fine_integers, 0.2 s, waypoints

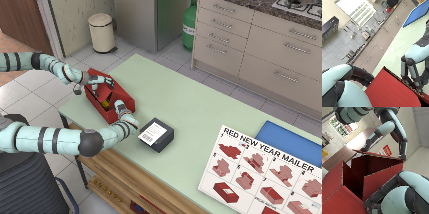R 561 -140 93, 19 62 -76, 22 72 65, 0, tips 11 38 103, 18 41 105, 3 42 105. L 538 -77 169, 27 -5 -96, -94 20 -28, 71, tips 13 3 104, 18 -80 105, 3 -80 105. Base. Camera 129 -1053 1102, 43 56 -71, 80 -60 1
56120,-13987,9279,4216,28167,10478,0,1095,3782,10340,1834,4071,10508,313,4174,10493,53835,-7699,16915,-18576,22822,-3231,7083,1257,341,10399,1764,-8009,10519,314,-7994,10514,0,0,0

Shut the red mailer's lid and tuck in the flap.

56102,-13683,7979,4279,28316,10342,0,1369,4108,10273,1771,3761,10406,386,3743,10450,55904,-7630,15164,-18618,22884,-3100,4445,1294,-675,10452,1760,-7224,10628,316,-7566,10513,0,-47,7
